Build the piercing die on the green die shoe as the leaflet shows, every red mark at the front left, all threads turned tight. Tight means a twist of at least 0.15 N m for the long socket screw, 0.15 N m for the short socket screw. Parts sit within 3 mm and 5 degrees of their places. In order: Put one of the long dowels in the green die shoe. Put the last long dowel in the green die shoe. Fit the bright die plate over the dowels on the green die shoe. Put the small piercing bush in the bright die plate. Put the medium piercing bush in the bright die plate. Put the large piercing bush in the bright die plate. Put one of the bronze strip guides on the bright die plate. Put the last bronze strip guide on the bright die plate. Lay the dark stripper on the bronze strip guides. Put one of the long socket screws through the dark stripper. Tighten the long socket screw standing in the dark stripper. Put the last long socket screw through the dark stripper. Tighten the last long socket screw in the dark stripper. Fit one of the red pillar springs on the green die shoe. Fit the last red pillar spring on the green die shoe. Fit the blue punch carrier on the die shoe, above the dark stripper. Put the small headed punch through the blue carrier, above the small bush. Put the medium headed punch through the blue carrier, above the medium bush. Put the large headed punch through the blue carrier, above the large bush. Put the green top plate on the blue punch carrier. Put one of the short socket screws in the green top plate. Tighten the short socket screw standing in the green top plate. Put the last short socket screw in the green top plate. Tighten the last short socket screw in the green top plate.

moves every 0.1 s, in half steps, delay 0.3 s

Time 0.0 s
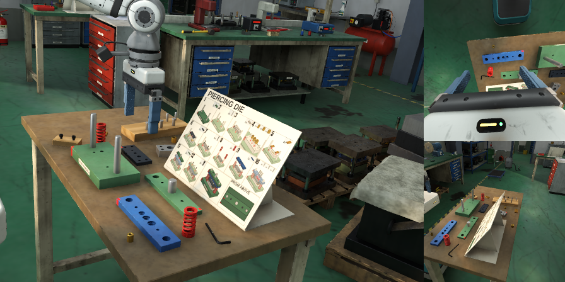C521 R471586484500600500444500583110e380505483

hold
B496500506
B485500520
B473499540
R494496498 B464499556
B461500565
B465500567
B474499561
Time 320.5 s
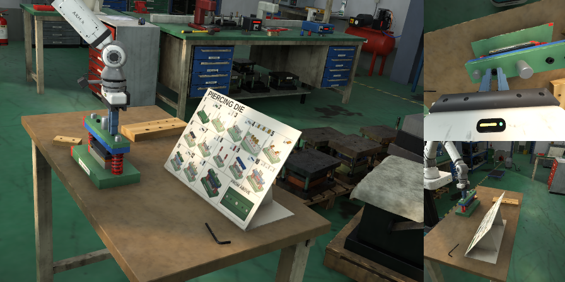C521 R440625563501600498476502597012e368507556

R500504500502622498500
R500504500502620498500
R500504500502620498500
R500504500502622496500
R500504500502622496500
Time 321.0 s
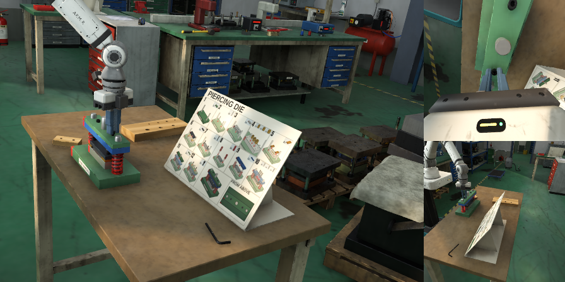C521 R440625563501600498577501564012e368507556

R500504500502622498500
R500504500502622498500
R500504500502620496500
R500504500502620496500
R500504500502614498500
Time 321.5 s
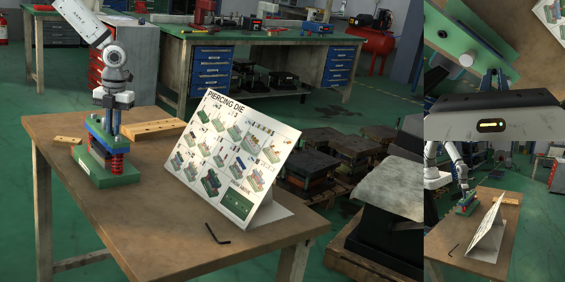C521 R440625563501600498591499458012e368507556

R500504500500572500500
R500504500500526500500
hold
R500504500500502500500
hold
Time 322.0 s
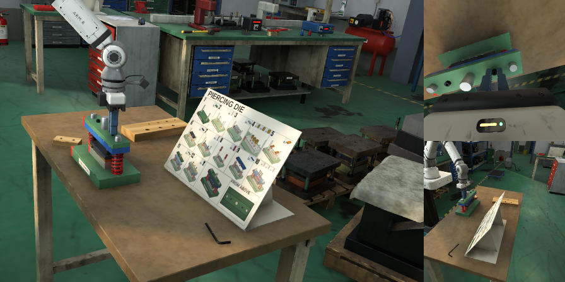C521 R440625563501600498537498407012e368507556

hold
R500504500500500500510
R500504500500492500500
R502504500500452500500
R502502500502408502500
R500500500500386502500
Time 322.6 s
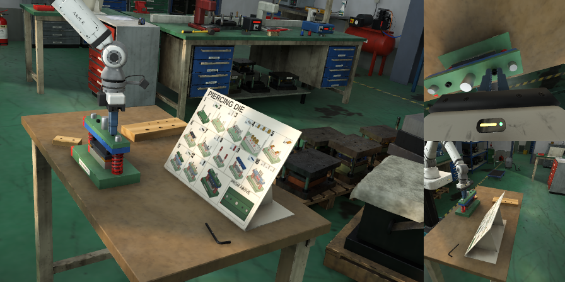C521 R440625563501600498537498407015e368507556

R500498500500382502500
R500498500500380500500
R500500498500380500500
R498500498498380500500
R500500500498380502500
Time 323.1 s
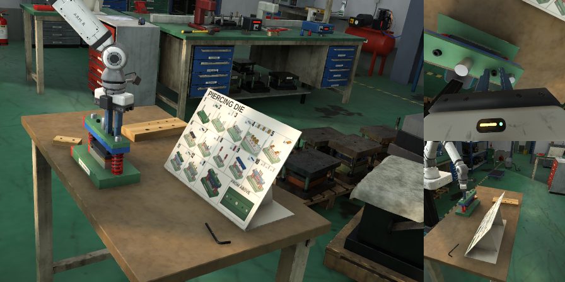C521 R440626563500600499596499471022e369507555

R500498502498380502500
R500500500498380500500
R498500500500380500500
R500500500500380502500
R500500500498380502500
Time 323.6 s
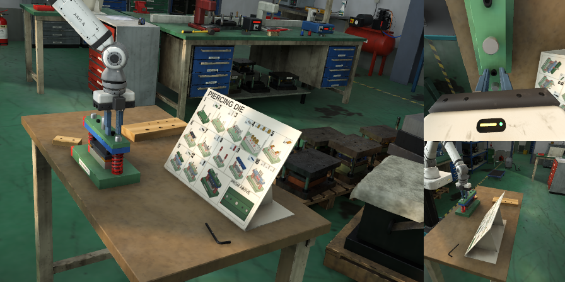C521 R440626563501600499568500574022e369507555

R500500500498380500500
R500498500498380500500
R500498498498380502500
R500500500498380502500
R500500500500380500500
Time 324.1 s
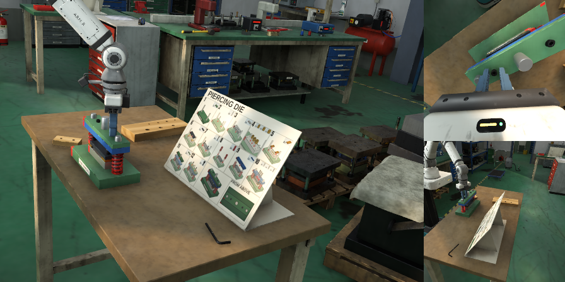C521 R440626563501600499453501588022e369507555

R498500500500380500500
R498500498498380500500
R500500500498380500500
R500500500498380502500
R500498500498380502500
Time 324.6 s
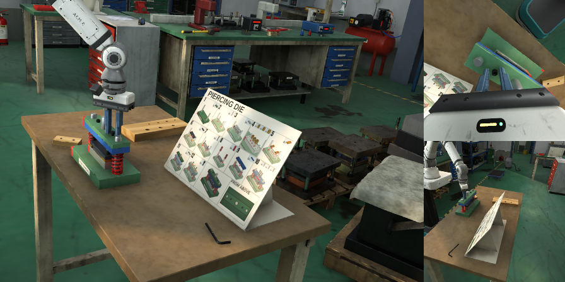C521 R440626563501600500400501507022e369507555

R500500500500380500500
R500500500500380500500
R500500500498388500478
R500498500498430500500
R500500500500476500500
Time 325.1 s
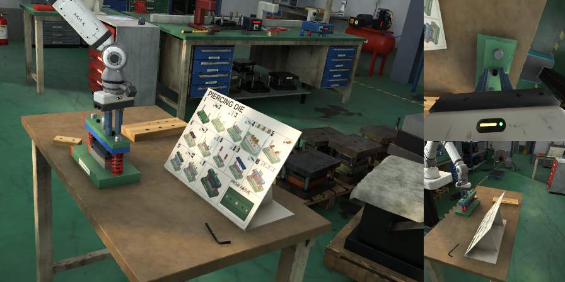C521 R440626563501600500450500413022e369507555

hold
R500500500500508500500
R500500500500550500500
R500500500502594500500
R500500500502616500500
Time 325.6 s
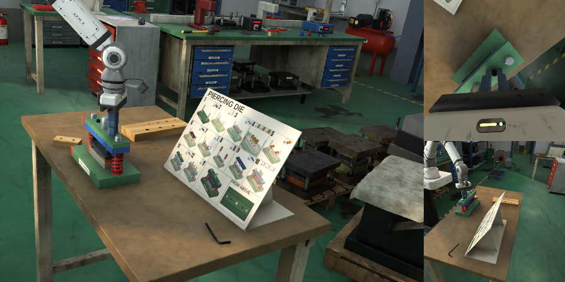C521 R440626563501600499490499401012e369507555

R500500500502620498500
R500500502502620498500
R500500502502620498500
R500500502502620500500
R500500502502620500500
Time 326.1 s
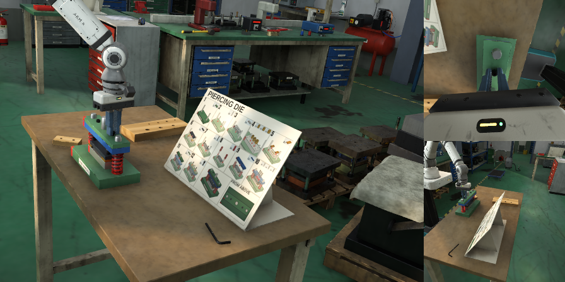C521 R440626563501600499410500457012e369507555

R502500502502620498500
R502500502502620498500
R502498502502620498500
R502498502502620498500
R502498500502620498500
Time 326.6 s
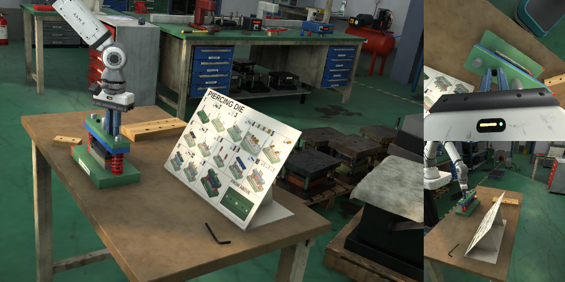C521 R440626563500600499422501563012e369507555

R502498500502620498500
R502498500500620498500
R502498500500620498500
R502498500502620498500
R502498500502620498500
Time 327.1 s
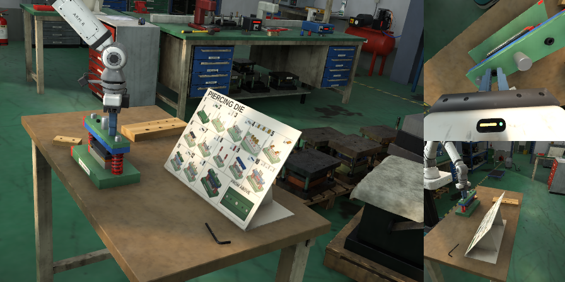C521 R440626563500600499523501597012e369507555

R502498500502620498500
R502498500502620498500
R502498500502620498500
R502498498500620498500
R502498498500620498500
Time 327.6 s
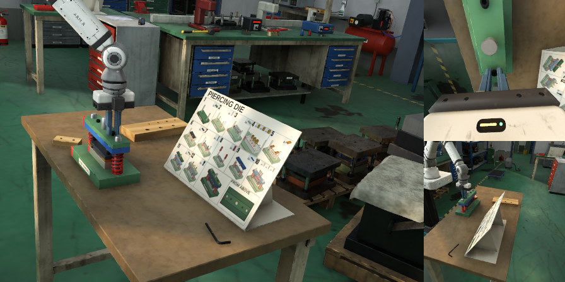C521 R440626563500600499598500522012e369507555

R500498498500620498500
R500498500500620498500
R500498500500612498500
R500498500500570498500
R500498500500526498500
